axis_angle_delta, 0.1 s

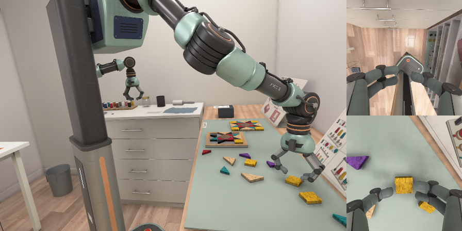R 299 -607 29, 0 0 -100, -3 -100 0, 39, tips 0 -29 130, 12 28 131, -12 28 131. L 287 315 211, 1 0 -100, 58 -81 1, 22, tips 0 20 130, 12 -19 131, -12 -19 130. Base. Camera -330 -791 390, 62 75 -24, 75 -66 -8

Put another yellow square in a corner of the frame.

right position: 0.1 0.1 -1.2; gripper: 4.0; thumb: 0.0 0.0 0.0; index: 0.0 0.0 0.0; middle: 0.0 0.0 0.0
left position: 0.0 0.0 0.0; rotation: -0.70 -0.71 -0.04 0.1; gripper: 2.2; index: 0.0 0.0 0.0; middle: 0.0 0.0 0.0
base: 0.0 0.0 0.0
